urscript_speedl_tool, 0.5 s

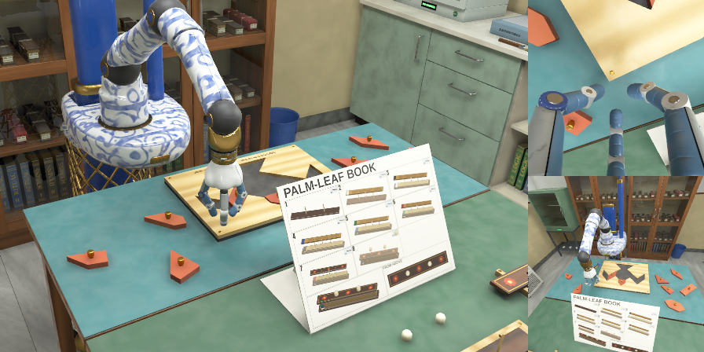R -63 767 1151, 0 100 1, 91 0 -42, 33, tips 0 -24 146, 21 12 146, -21 12 146. Base. Camera 849, 2 50 87, 100 -4 0

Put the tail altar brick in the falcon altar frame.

speedl(in_tool([-0.208, -0.041, 0.004, -0.01, -0.01, 0.59]), a=5)
rq_move(196)
set_thumb([0.000, 0.000, 0.000])
set_index([0.000, 0.000, 0.000])
set_middle([0.000, 0.000, 0.000])
set_base([0.000, 0.000, 0.000])
